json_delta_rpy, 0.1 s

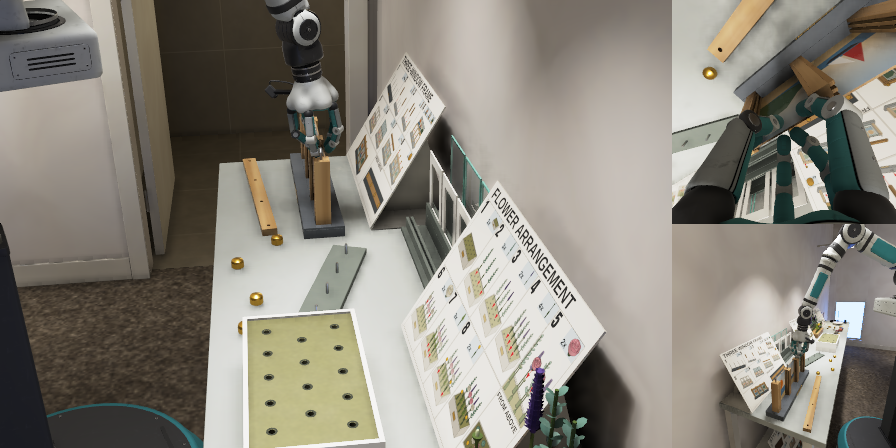R 600 -22 171, 15 -5 -99, 93 -34 15, 14, tips 0 -14 146, 35 -11 147, 9 13 147, -9 13 147, -35 -12 147. Base. Camera -77 -1439 784, 40 80 -45, 89 -46 -2

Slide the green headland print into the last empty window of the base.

{"arm": {"position": {"x": 0.4, "y": -0.5, "z": 7.1}}}
